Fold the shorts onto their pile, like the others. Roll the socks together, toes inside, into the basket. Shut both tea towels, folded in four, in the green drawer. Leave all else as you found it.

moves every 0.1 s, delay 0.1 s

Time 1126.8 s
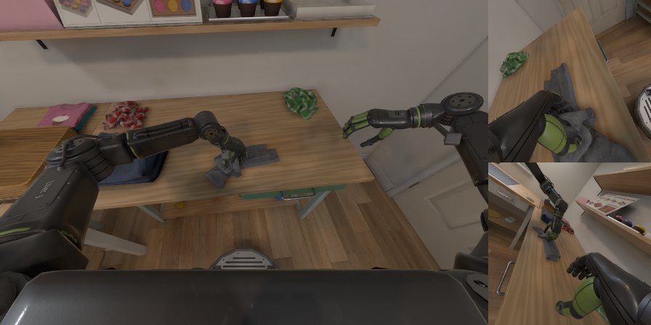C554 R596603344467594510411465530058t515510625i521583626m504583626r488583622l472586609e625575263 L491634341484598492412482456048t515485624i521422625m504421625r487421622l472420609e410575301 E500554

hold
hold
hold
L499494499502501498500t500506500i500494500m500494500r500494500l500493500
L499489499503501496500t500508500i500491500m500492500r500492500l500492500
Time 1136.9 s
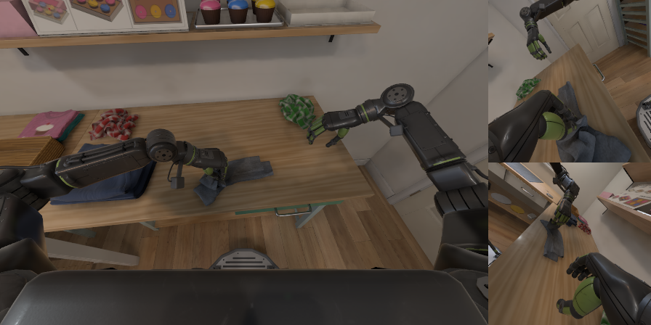C554 R567609347481598502402481510052t515513624i521580625m504580625r488581622l472583609e616580275 L480623320507600502405508469000t515458625i522448626m502450627r487453622l473451609e385574280 E500554

R472506500500496497500e490502512 L493493498501497498500
R472506500500496498500 L493493499501497498500e492493493
R473506500501496498500 L492493499501497498500
R472506500501495498500 L493492499501497498500
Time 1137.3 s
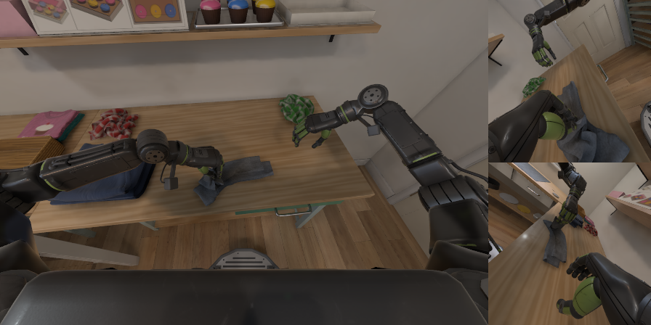C554 R556613348484599501401484504052t515513624i521580625m504580625r488581622l472583609e612582280 L477620320510599504407511465000t515458625i522448626m502450627r487453622l473451609e382572277 E500554

R472506501500496497500 L493492498501497498500
R472506501500496497500 L493493498500497498500
R473506500500496498500 L493493498500497498500
R473506500500496498500 L493493499501497498500
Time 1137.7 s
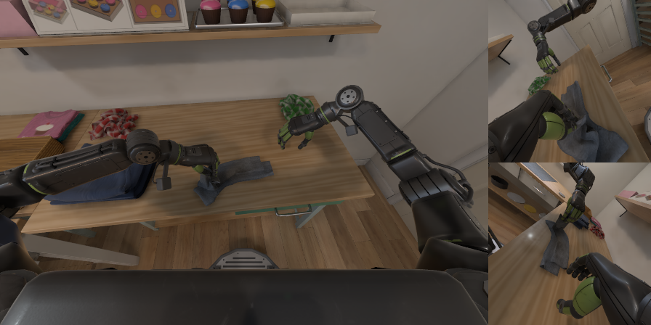C554 R544616348488599500401488497052t515513624i521580625m504580625r488581622l472583609e606584286 L474617320513599505409514461000t515458625i522448626m502450627r487453622l473451609e380570273 E500554

R473506500500496497500 L493493499501497498500
R473506500500496497500 L493493498501497498500
R473506500501496498500 L493492498501497498500
R474508500501496498500 L493492498501497498500
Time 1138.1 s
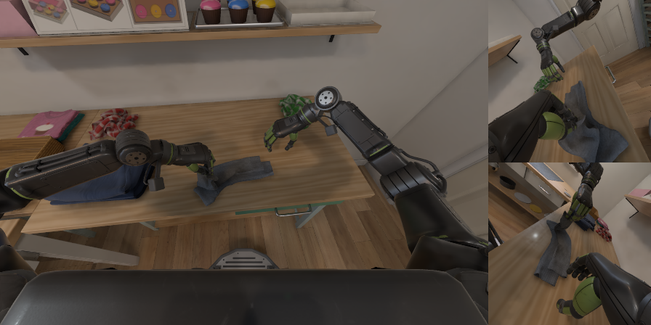C554 R532619349492600499401492491052t515513624i521580625m504580625r488581622l472583609e598585291 L471614320516598508411517457000t515458625i522448626m502450627r487453622l473451609e377568269 E500554

R476510500500498498500 L493492498501496498500
R477510501500498498500 L492492498501496498500
R477510501501498498500 L491492498501496498500
R477510500501498498500 L491492498501496498500
